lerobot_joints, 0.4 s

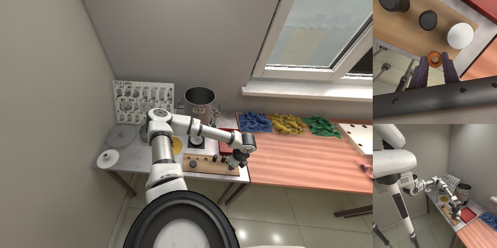R joints -16 83 109 118 106 77 -135, 535 -276 60, 1 0 -100, 51 -86 0, 25. Torso joints 673. Base. Camera 248 -6 743, 67 -5 -74, -8 -100 0
{"j1.pos": -16.5, "j2.pos": 82.6, "j3.pos": 109.4, "j4.pos": 118.3, "j5.pos": 106.3, "j6.pos": 77.0, "j7.pos": -135.4, "grip.pos": 23, "t1.pos": 672.9, "forward.pos": 0.0, "left.pos": 0.0, "turn_left.pos": 0.0}

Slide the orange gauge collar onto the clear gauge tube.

{"j1.pos": -20.2, "j2.pos": 89.2, "j3.pos": 100.6, "j4.pos": 116.9, "j5.pos": 95.9, "j6.pos": 81.5, "j7.pos": -129.3, "grip.pos": 19, "t1.pos": 672.9, "forward.pos": 0.0, "left.pos": 0.0, "turn_left.pos": 0.0}
